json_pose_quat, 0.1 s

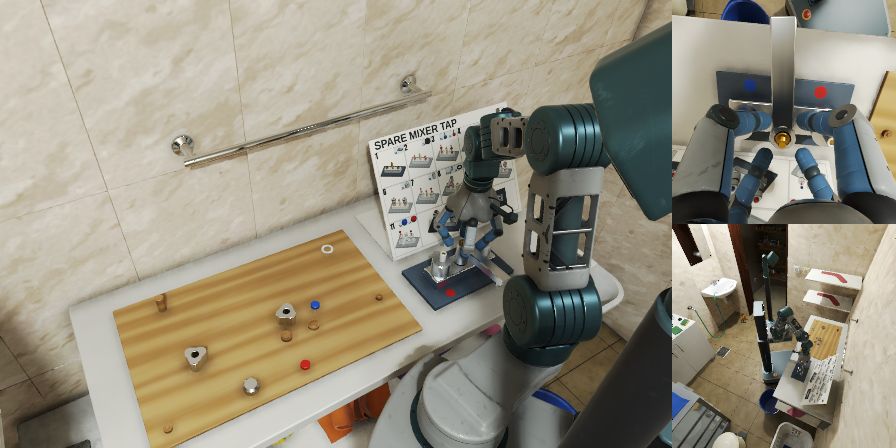R 181 -427 110, -3 1 -100, 95 31 -2, 48, tips 0 -33 157, 33 0 157, 0 33 157, -33 0 157. Base. Camera 55 463 916, 34 -66 -67, -88 -47 2
{"arm": {"position": [0.181, -0.427, 0.110], "rotation": [0.015, -0.586, -0.810, 0.004], "gripper": 0.048, "thumb": [0.000, -0.033, 0.157], "index": [0.033, 0.000, 0.157], "middle": [0.000, 0.033, 0.157], "ring": [-0.033, 0.000, 0.157]}, "base": [0.000, 0.000, 0.000]}

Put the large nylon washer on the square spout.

{"arm": {"position": [0.181, -0.427, 0.136], "rotation": [0.007, -0.586, -0.810, 0.000], "middle": [0.000, 0.034, 0.157], "ring": [-0.034, 0.000, 0.157]}}
